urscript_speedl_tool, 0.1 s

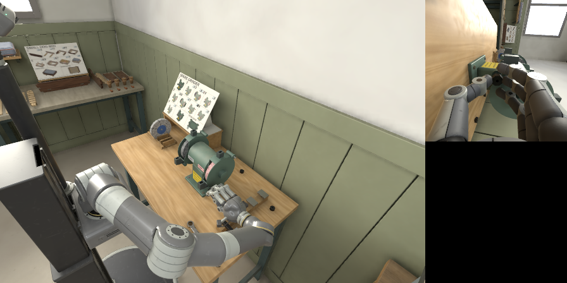R 52 778 665, -62 13 77, -9 -99 10, 19, tips 0 -19 175, 30 10 176, 0 23 178, -30 10 176. Base. Camera 882, 3 58 81, 100 -5 0

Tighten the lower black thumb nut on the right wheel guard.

speedl(in_tool([-0.003, 0.005, 0.011, 0.00, 0.00, 0.00]), a=5)
rq_move(248)
set_thumb([0.000, 0.000, 0.000])
set_index([0.000, 0.000, 0.000])
set_middle([0.000, 0.000, 0.000])
set_ring([0.000, 0.000, 0.000])
set_base([0.000, 0.000, 0.00])
